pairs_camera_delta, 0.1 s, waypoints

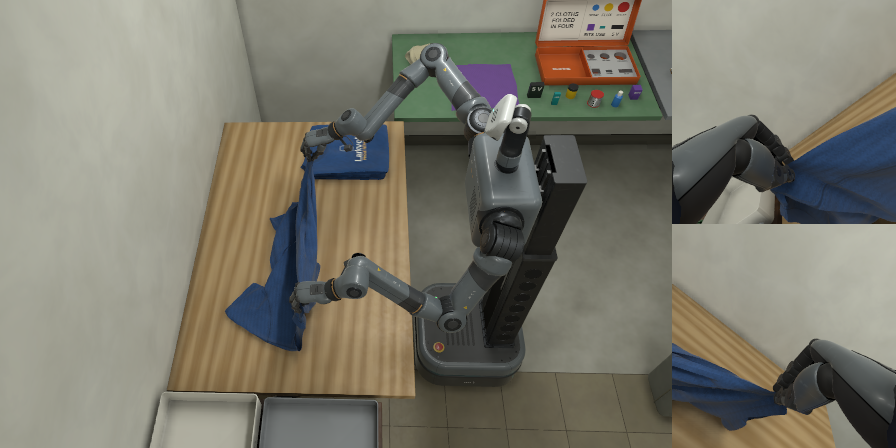R -92 -240 2026, -24 57 79, -97 -14 -19, 0, tips 16 40 124, 24 51 125, 6 52 125, -13 47 121. L -107 236 1698, -33 54 77, 94 20 26, 0, tips 16 -38 125, 24 -54 125, 6 -52 127, -13 -48 121. Base. Camera 1758, -5 -58 -81

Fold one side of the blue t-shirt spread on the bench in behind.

R: position x=-9 y=-5 z=-7 rotation rx=+0.1 ry=-0.7 rz=+0.5 thumb thumb_x=+5 thumb_y=+31 thumb_z=-14 index index_x=-2 index_y=-19 index_z=-9 middle middle_x=+0 middle_y=-10 middle_z=-5 ring ring_x=+0 ring_y=+0 ring_z=+0 | L: position x=-3 y=-1 z=-2 rotation rx=+0.0 ry=-0.1 rz=+0.0 grip=+1 thumb thumb_x=+5 thumb_y=-32 thumb_z=-15 index index_x=-1 index_y=+19 index_z=-9 middle middle_x=+0 middle_y=+13 middle_z=-7 ring ring_x=+0 ring_y=+0 ring_z=+0 | base forward=+0 left=+0 turn_left=+0.0
